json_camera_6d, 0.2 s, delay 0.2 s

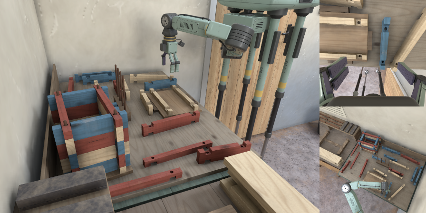R 49 -206 1225, -1 88 47, -40 -43 81, 120. Base. Camera 1340, 1 -88 -47
{"arm": {"position": [0.049, -0.206, 1.225], "rotation": [-0.917, 0.180, -0.357, -0.399, -0.431, 0.809], "gripper": 0.120}, "base": [0.000, 0.000, 0.000]}

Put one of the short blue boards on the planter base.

{"arm": {"position": [0.008, -0.188, 1.268], "rotation": [-0.925, 0.166, -0.341, -0.379, -0.443, 0.812], "gripper": 0.080}, "base": [0.000, 0.000, 0.000]}
